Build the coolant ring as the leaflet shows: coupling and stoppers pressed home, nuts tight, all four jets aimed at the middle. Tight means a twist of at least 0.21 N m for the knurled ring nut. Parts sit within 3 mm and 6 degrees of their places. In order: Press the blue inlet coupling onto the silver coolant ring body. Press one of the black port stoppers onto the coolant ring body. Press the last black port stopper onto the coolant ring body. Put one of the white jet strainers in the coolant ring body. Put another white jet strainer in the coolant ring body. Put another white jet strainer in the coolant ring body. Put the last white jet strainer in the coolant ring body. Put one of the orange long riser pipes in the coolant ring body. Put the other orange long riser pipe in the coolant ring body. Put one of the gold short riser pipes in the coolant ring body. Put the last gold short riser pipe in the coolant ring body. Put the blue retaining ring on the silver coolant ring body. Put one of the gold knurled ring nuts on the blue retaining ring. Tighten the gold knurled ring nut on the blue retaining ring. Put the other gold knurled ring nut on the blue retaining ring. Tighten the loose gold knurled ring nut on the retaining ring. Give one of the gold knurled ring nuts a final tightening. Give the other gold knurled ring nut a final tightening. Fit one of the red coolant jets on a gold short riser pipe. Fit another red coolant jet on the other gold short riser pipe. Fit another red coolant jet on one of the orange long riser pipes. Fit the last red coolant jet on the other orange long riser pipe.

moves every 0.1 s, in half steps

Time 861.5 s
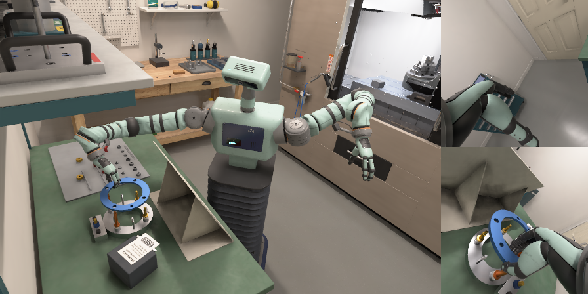C529 R402681488504600500579497438021t513522604i520556605m506556605e402657566 L627642472500600500480500598080t513510603i518411604m503410605e656608561

R502510504489502492500
R500510504489502492500
R500508504
R502504504
R503498501499500498500
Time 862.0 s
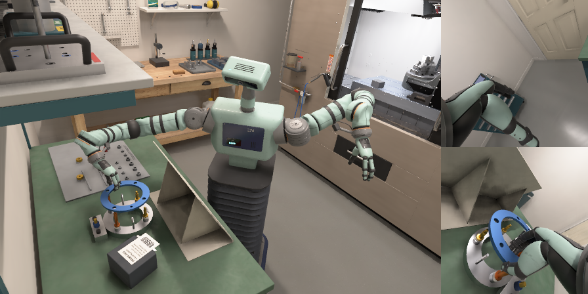C529 R402684489508600495578490438021t513522604i520556605m506556605e402661569 L627642472500600500480500598080t513510603i518411604m503410605e656608561

hold
hold
hold
hold
hold
hold
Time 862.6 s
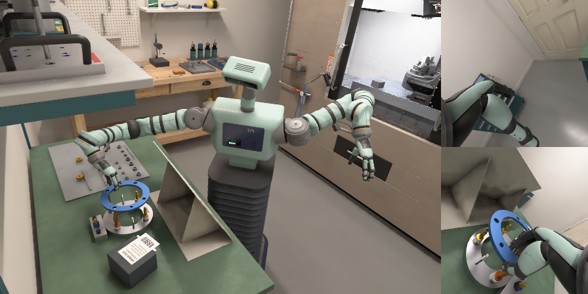C529 R402684488509599495578490438021t513522604i520556605m506556605e402661569 L627642472500600500480500598080t513510603i518411604m503410605e656608561

R502498504497502499500
R500502504
R502506504
R501512502
R501514502
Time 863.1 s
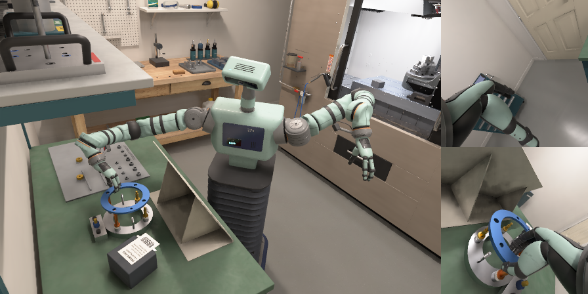C529 R402687489509599494577490437021t513522604i520556605m506556605e403663570 L627642472500600500480500598080t513510603i518411604m503410605e656608561

R503514501
R503514501
R502512504
R502506504
hold
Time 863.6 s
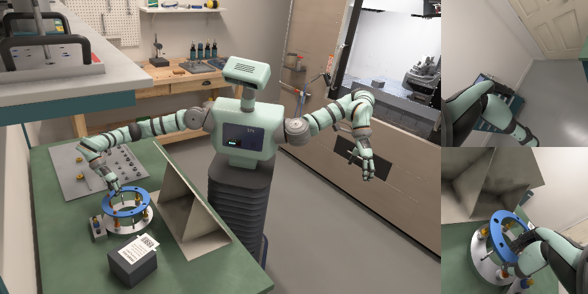C529 R402691489509599494577490437021t513522604i520556605m506556605e403666570 L627642472500600500480500598080t513510603i518411604m503410605e656608561

hold
hold
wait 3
R501498502
R503500501
R503506501
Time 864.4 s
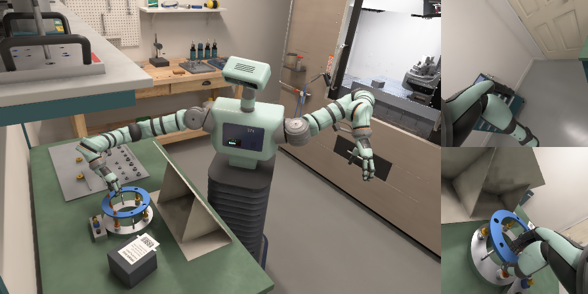C529 R402692489508599494577490437021t513522604i520556605m506556605e403666570 L627642472500600500480500598080t513510603i518411604m503410605e656608561

R501510502
R501512502
R502512504
R502514504
R501512502
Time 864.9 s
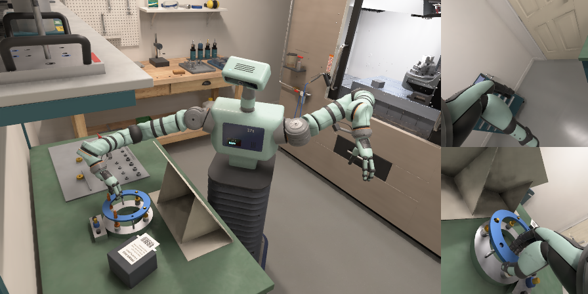C529 R402697489508599494577490437021t513522604i520556605m506556605e404669570 L627642471500600500480500598080t513510603i518411604m503410605e656608561

R503504501
hold
hold
hold
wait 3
R501498502
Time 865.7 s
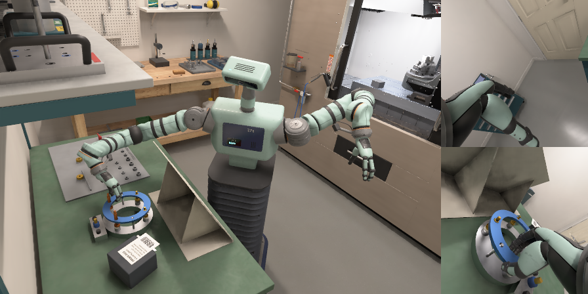C529 R402698489508599494577490437021t513522604i520556605m506556605e404669570 L627642471500600500480500598080t513510603i518411604m503410605e656608561

R501500502
R501506502
R501510502
R502512504
R502512504
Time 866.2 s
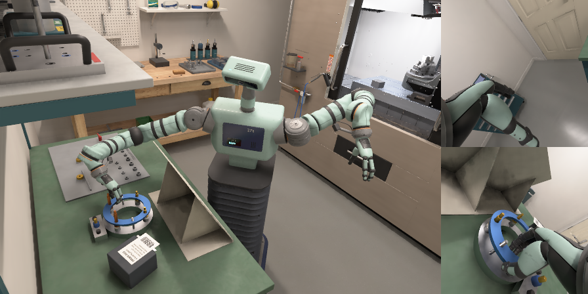C529 R402702489508599494577490437021t513522604i520556605m506556605e405671570 L627642471500600500480500598080t513510603i518411604m503410605e656608561

hold
hold
hold
hold
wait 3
R501496502500500500500t501513497i499493498m499492497
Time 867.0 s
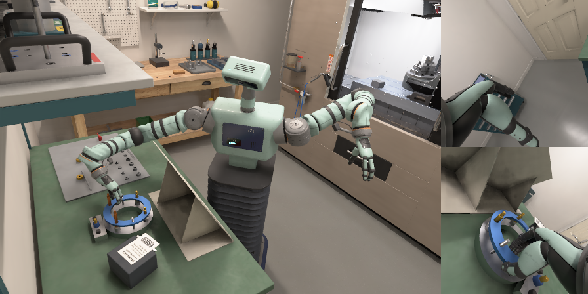C529 R402702489508599494577490437021t513522604i520556605m506556605e405672570 L627642471500600500480500598080t513510603i518411604m503410605e656608561

Rt499500500i500499500m500499500
Rt500499500i500501500m500501500
Rt500499500i500502500m500502500
Rt500499500i500502500m500502500
R501498502t500498500i500503500m500503500
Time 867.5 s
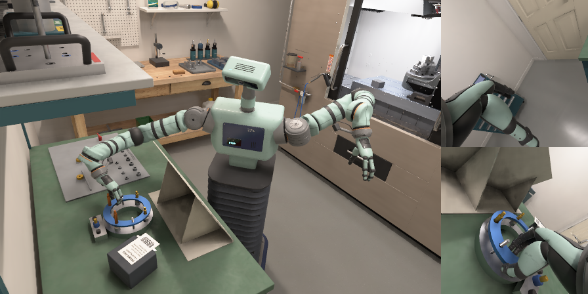C529 R402702489508599494577490437027t513519605i520558606m506558606e405672570 L627642472500600500480500598080t513510603i518411604m503410605e656608561

Rt500492500i500508500m500508500
Rt500490500i500510500m500510500
Rt500492500
hold
hold
hold
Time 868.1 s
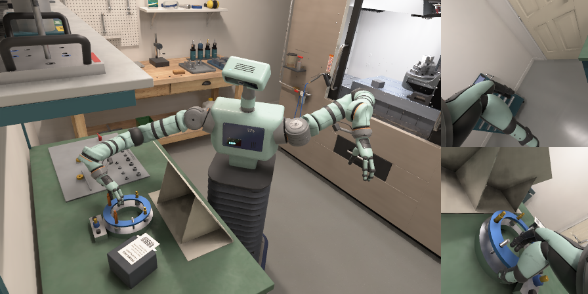C529 R402702489509599494577490437046t513510605i520568606m506569606e405672570 L627642472500600500480500598080t513510603i518411604m503410605e656608561

R501484502
R501462502
R501440502500504500500
R498422505503508501500
R484418517503514501500
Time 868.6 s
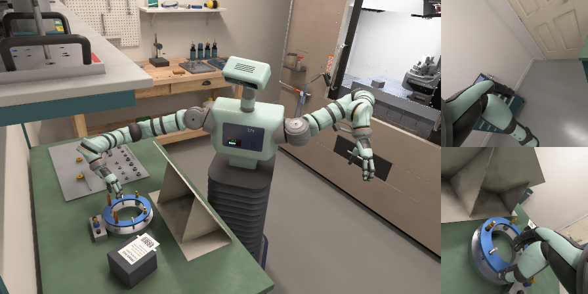C529 R402690489508600495575491435046t513510605i520568606m506569606e403665571 L627642471500600500480500598080t513510603i518411604m503410605e656608561

R460428540501518502500e488454532
R438448558501518502500e491462543
R425472568503518501500e497474545
R420488570504518503500
R421496572504520503500
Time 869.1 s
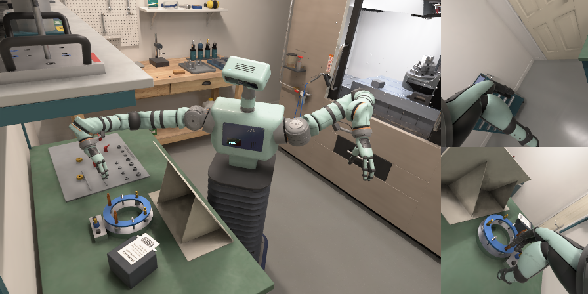C529 R385679504506600495563493422047t513510605i520568606m506569606e401655582 L627642472500600500480500598080t513510603i518411604m503410605e656608561

R421500572504520503500
R421498572504520503500
R419498573504518503500
R419498573505518504500
R420500575505520504500
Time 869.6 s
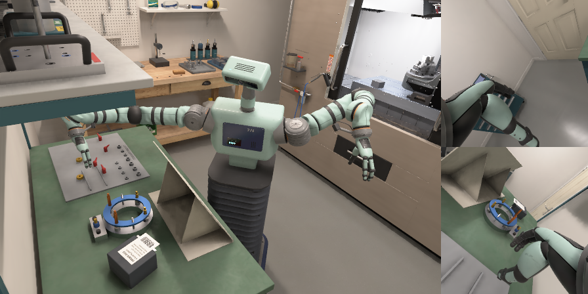C529 R362679523503600496548495412047t513510605i520568606m506569606e402652589 L627642472500600500480500598080t513510603i518411604m503410605e656608561

R420500575505520504500e500492491
R427514567505520504500e498504479
R441542555504518503500
R459562538504516503500
R480570522505514504500
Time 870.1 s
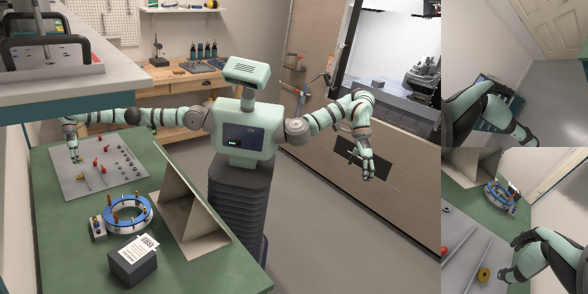C529 R345688539502600498531498405047t513510605i520568606m506569606e401653585 L627642471500600500480500598080t513510603i518411604m503410605e656608561

R492566511504512503500
R498558505501508502500
R501548502501504502500
R503536501
R501522502
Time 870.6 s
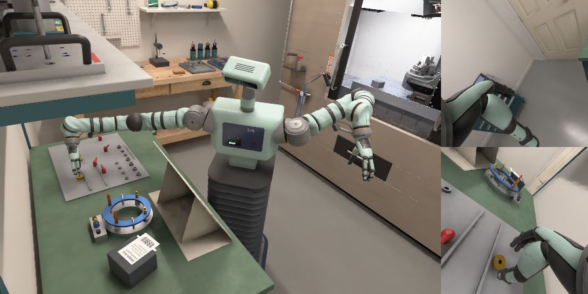C529 R343703540500600500525500403047t513510605i520568606m506569606e402661586 L627642472500600500480500598080t513510603i518411604m503410605e656608561

hold
R503498501
hold
hold
hold
hold
